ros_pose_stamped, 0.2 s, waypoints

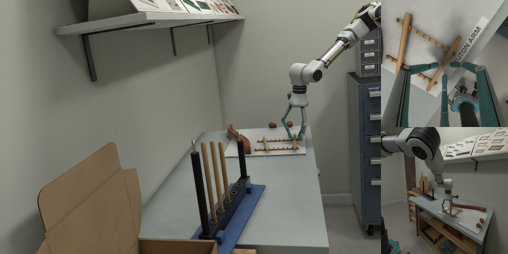R 409 -548 44, 12 -2 -99, -97 19 -12, 34, tips 0 -23 200, 20 11 200, -20 12 200. Base. Camera 689 1027 560, 12 -96 -25, -99 -8 -14
pose: {position: {x: 0.4092, y: -0.5477, z: 0.0435}, orientation: {x: -0.633, y: 0.772, z: -0.047, w: 0.039}}
gripper: {position: 0.0342}
thumb: {thumb_x: 0.0000, thumb_y: -0.0233, thumb_z: 0.1995}
index: {index_x: 0.0205, index_y: 0.0115, index_z: 0.1996}
middle: {middle_x: -0.0204, middle_y: 0.0120, middle_z: 0.2000}
base: {forward: 0.0000, left: 0.0000, turn_left: 0.000}

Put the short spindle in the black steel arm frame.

pose: {position: {x: 0.4118, y: -0.5480, z: 0.0285}, orientation: {x: -0.633, y: 0.771, z: -0.048, w: 0.039}}
gripper: {position: 0.0336}
index: {index_x: 0.0204, index_y: 0.0114, index_z: 0.1996}
middle: {middle_x: -0.0203, middle_y: 0.0115, middle_z: 0.1995}
